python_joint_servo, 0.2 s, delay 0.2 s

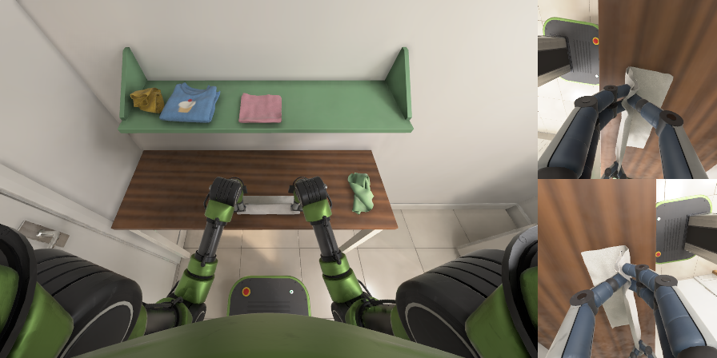R joints -19 -8 124 -10 -81 -158, 428 -107 880, -6 7 -100, -100 5 7, 0, tips 0 -7 145, 12 2 147, -12 2 147. L joints -18 -9 125 -10 -81 -159, 427 111 879, -6 -7 -100, 100 5 -6, 0, tips 0 7 146, 12 -4 146, -12 -3 146. Torso joints 625. Base. Camera 100 0 1616, 52 0 -85, 0 -100 0
right.servo_j([-0.336, -0.143, 2.168, -0.178, -1.412, -2.753])
right.gripper.move(0.000)
right.move_thumb(0.000, -0.007, 0.145)
right.move_index(0.012, 0.002, 0.147)
right.move_middle(-0.012, 0.002, 0.147)
left.servo_j([-0.322, -0.152, 2.175, -0.167, -1.407, -2.770])
left.gripper.move(0.000)
left.move_thumb(0.000, 0.007, 0.146)
left.move_index(0.012, -0.004, 0.146)
left.move_middle(-0.012, -0.003, 0.146)
torso.move(0.625)
base.move(0.000, 0.000, 0.000)

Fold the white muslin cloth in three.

right.servo_j([-0.286, -0.005, 2.004, -0.107, -1.519, -2.803])
right.move_thumb(0.000, 0.017, 0.131)
right.move_index(0.012, -0.018, 0.136)
right.move_middle(-0.012, -0.018, 0.136)
left.servo_j([-0.265, -0.010, 2.007, -0.098, -1.518, -2.817])
left.move_thumb(0.000, -0.019, 0.131)
left.move_index(0.012, 0.014, 0.137)
left.move_middle(-0.012, 0.015, 0.137)
